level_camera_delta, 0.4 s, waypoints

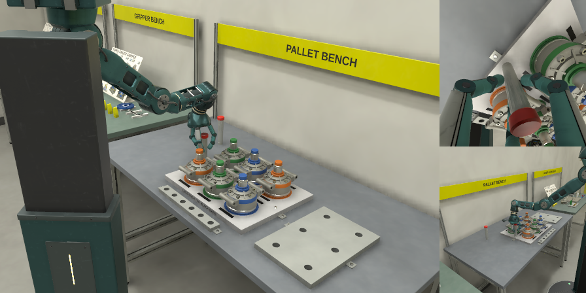R -51 684 1498, 18 97 -14, 76 -23 -61, 32, tips 0 -25 152, 21 12 152, -20 12 152. Base. Camera 764, 1 41 91, 100 -2 0

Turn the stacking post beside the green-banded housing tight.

R500499499500422501501t500500500i500501500m500500500 B500500500
